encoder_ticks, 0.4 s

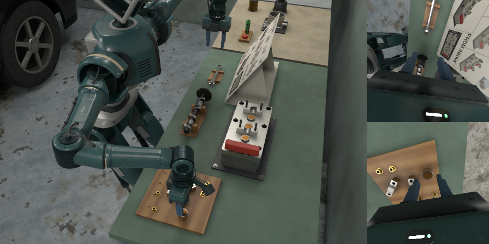R joints 86 81 -90 100 -91 86 19, 409 -453 916, 0 0 -100, 0 -100 0, 44. L joints 145 64 -122 129 -61 92 -31, 316 256 1080, 0 0 -100, 100 0 0, 52. Torso joints 375. Base. Camera 616 -1061 1823, -24 71 -66, 95 32 0
3028,2967,1021,3181,1011,3027,2263,44,3701,2780,663,3510,1355,3097,1690,52,375,0,0,2048

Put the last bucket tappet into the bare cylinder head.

3008,2964,1012,3180,1003,2999,2266,44,3701,2780,663,3510,1355,3097,1690,52,375,0,0,2048
